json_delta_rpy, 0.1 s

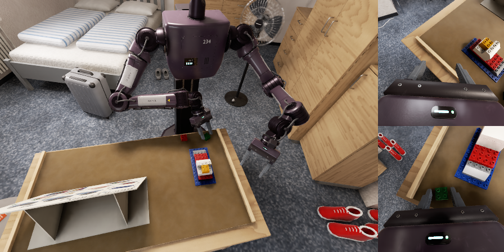R 366 24 39, 55 28 -79, 46 -89 0, 46. L 626 140 118, 41 -50 -76, -77 -64 0, 76. Base. Camera 888 -215 781, -62 16 -77, 20 98 5

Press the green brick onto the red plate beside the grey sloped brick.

{"right": {"position": {"x": -0.4, "y": -0.2, "z": -0.8}}}
